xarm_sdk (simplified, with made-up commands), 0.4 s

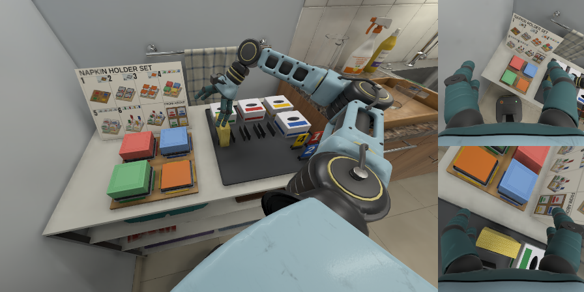R 479 -332 179, 28 53 -80, 96 -9 28, 112, tips 18 -72 128, 19 72 128, -19 72 127, -19 -71 128. L 445 30 611, 64 -7 -77, -4 -100 6, 112, tips 19 66 131, 19 -66 131, -19 -66 131, -19 66 131. Base. Head -41 49. Camera 111 -54 503, 49 -43 -75, -66 -75 0
right.set_servo_cartesian([478.8, -332.5, 178.6, 160.8, -31.9, 95.0])
right.set_gripper_position(850)
right.move_thumb(18.2, -71.8, 127.8)
right.move_index(18.6, 71.6, 127.8)
right.move_middle(-18.6, 72.2, 127.4)
right.move_ring(-18.6, -71.5, 128.2)
left.set_servo_cartesian([444.9, 30.2, 610.6, 175.7, -39.5, 0.7])
left.set_gripper_position(850)
left.move_thumb(18.6, 66.1, 131.0)
left.move_index(18.6, -66.1, 131.0)
left.move_middle(-18.6, -66.1, 131.0)
left.move_ring(-18.6, 66.1, 131.0)
base.move(0.0, 0.0, 0.0)
head.move(-41.3, 48.7)

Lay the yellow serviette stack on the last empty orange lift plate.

right.set_servo_cartesian([467.1, -369.5, 179.3, 167.4, -47.5, 79.1])
right.move_thumb(18.1, -72.0, 127.7)
right.move_index(18.6, 71.7, 127.8)
right.move_middle(-18.6, 72.3, 127.3)
right.move_ring(-18.6, -71.8, 128.0)
left.set_servo_cartesian([444.9, 30.2, 610.4, 175.6, -39.5, 0.7])
base.move(0.0, -0.1, 0.0)
